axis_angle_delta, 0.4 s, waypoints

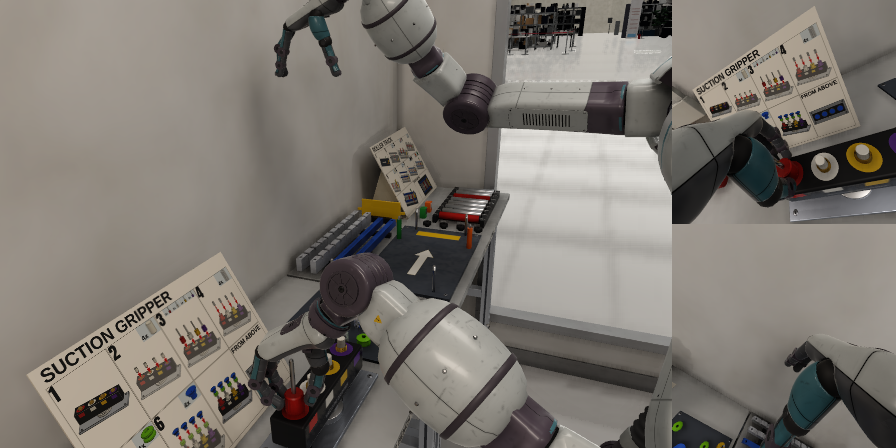R 835 -53 584, 0 0 -100, 100 0 0, 119, tips 21 -14 152, 30 130 154, 6 130 155. L 625 455 111, -1 -1 -100, -96 -27 2, 29, tips 22 -34 153, 34 -83 154, 8 -83 154. Base. Camera 261 1032 670, 40 -84 -36, -91 -42 -4

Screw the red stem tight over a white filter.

right position: 0.1 0.0 -0.2; rotation: 0.52 0.82 -0.23 0.3
left position: 0.1 -0.1 0.2; rotation: 0.03 -0.01 1.00 30.4; gripper: 2.5; thumb: 0.0 0.0 0.0; index: 0.0 -0.1 0.0; middle: 0.1 0.6 0.0
base: 0.0 0.0 0.0
